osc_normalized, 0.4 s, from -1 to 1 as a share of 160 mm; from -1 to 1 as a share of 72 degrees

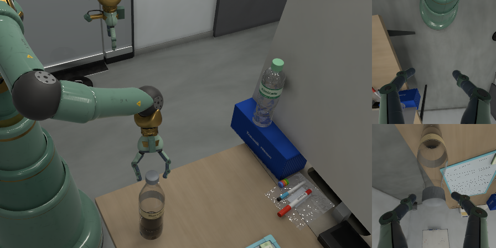R 250 -505 239, -15 -50 -85, 96 -29 0, 47, tips 0 -29 97, 0 28 97. L 314 -96 312, -1 0 -100, 19 98 0, 50, tips 0 31 96, 0 -30 97. Camera -15 -1054 1065, 36 58 -73, 89 -46 7

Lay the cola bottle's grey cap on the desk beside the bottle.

[0.000, 0.000, 0.000, 0.000, 0.000, 0.000, 0.07, 0.000, 0.024, 0.000, 0.000, -0.032, 0.000, 0.000, 0.000, 0.000, 0.000, 0.000, 0.000, -0.20, 0.000, 0.000, 0.000, 0.000, 0.000, 0.000]
